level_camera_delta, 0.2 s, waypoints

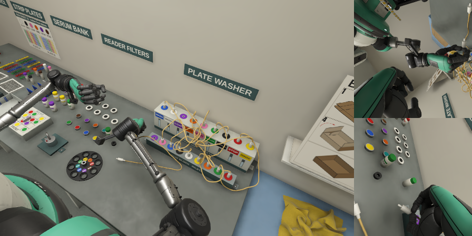R -121 673 540, 29 95 10, -29 -1 96, 0, tips 17 38 106, 19 52 108, 7 44 66, -10 42 58, -22 41 53. L -236 480 602, 98 -9 17, -17 1 99, 6, tips 18 -32 107, 18 -62 108, 6 -43 74, -9 -40 66, -21 -39 60. Base. Camera 754, 5 70 71, 100 -7 0

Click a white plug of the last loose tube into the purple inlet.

R531487518515491457500t502514491i503486491m500500500r500500500l500500500 L500500499500500500499t500500500i500500500m500500500r500500500l500500500 B500500500
